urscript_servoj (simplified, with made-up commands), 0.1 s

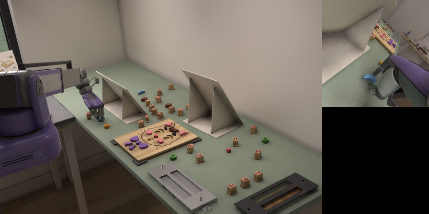R joints -60 73 257 -25 -100 139, 443 505 19, 0 0 -100, 22 -97 0, 10, tips 15 27 122, 15 68 123, 6 36 86, -9 31 78, -18 33 70. Torso joints 702. Base. Camera -32 -1277 883, 37 83 -42, 89 -45 -9
servoj([-1.0442, 1.2657, 0.257, -0.4289, -1.7452, 2.4204])
rq_move(228)
set_thumb([0.015, 0.027, 0.122])
set_index([0.015, 0.068, 0.123])
set_middle([0.006, 0.036, 0.086])
set_ring([-0.009, 0.031, 0.078])
set_little([-0.018, 0.033, 0.070])
set_torso([0.702])
set_base([0.000, 0.000, 0.0000])

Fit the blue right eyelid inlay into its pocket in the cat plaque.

rq_move(245)
set_thumb([0.015, 0.031, 0.122])
set_index([0.015, 0.062, 0.122])
set_little([-0.017, 0.033, 0.071])
set_base([0.000, 0.000, 0.0001])
